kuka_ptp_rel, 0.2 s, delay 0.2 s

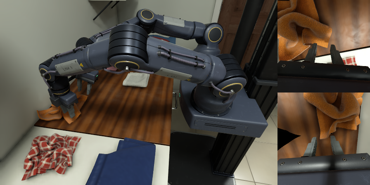R joints -19 83 40 40 -68 70 -36, 638 133 870, 26 5 -96, 97 -4 26, 35. L joints 18 58 23 59 -40 63 -100, 644 276 855, 9 -6 -99, -93 35 -11, 34. Torso joints 503. Base. Camera 229 719 1349, 18 -78 -61, -98 -21 -3

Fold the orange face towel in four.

R: PTP_REL {A1 -0.22, A2 0.30, A3 0.00, A4 -0.61, A5 0.05, A6 0.09, A7 -0.24}
